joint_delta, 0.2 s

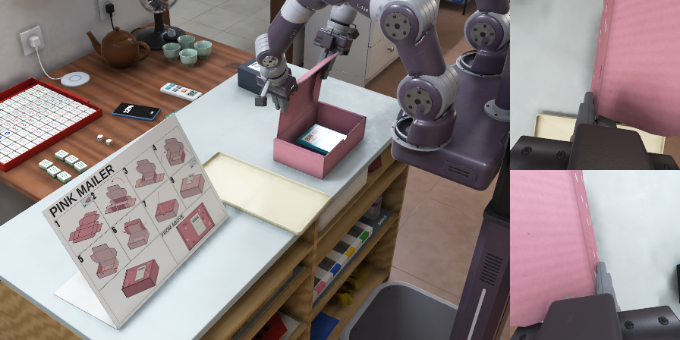R joints 1 18 53 72 40 40 -124, 482 -107 183, 9 41 -91, 100 0 9, 8. L joints 1 25 36 86 44 36 -129, 478 104 184, 8 -41 -91, -100 1 -9, 7. Torso joints 787. Base. Camera -316 1322 1074, 47 -64 -61, -81 -59 -1

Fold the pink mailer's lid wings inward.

R509479515518505489486530 L512484512515506497481533 B500500500
